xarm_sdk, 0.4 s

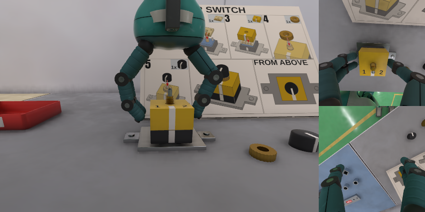R 489 -235 176, 0 0 -100, 0 100 0, 126, tips 0 -75 146, 12 74 147, -12 74 147. L 367 128 43, 0 0 -100, 48 -88 0, 65, tips 0 42 141, 12 -40 142, -12 -40 142. Base. Camera 172 42 104, 86 44 -24, 45 -89 0
right.set_servo_cartesian([488.8, -234.8, 176.3, -180.0, 0.1, 180.0])
right.set_gripper_position(850)
right.move_thumb(0.0, -74.9, 145.6)
right.move_index(11.5, 73.6, 146.7)
right.move_middle(-11.5, 73.6, 146.7)
left.set_servo_cartesian([366.8, 127.9, 43.3, -179.8, 0.0, 28.9])
left.set_gripper_position(436)
left.move_thumb(0.0, 41.5, 140.7)
left.move_index(11.5, -40.1, 141.8)
left.move_middle(-11.5, -40.4, 142.0)
base.move(0.0, 0.0, 0.0)

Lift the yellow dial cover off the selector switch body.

right.set_servo_cartesian([488.8, -234.5, 176.1, -180.0, 0.1, 180.0])
left.set_servo_cartesian([367.0, 127.7, 41.9, -179.9, 0.0, 29.0])
left.set_gripper_position(391)
left.move_thumb(0.0, 38.0, 135.7)
left.move_index(11.5, -35.6, 135.3)
left.move_middle(-11.5, -35.8, 135.5)
base.move(0.1, -0.1, 0.0)
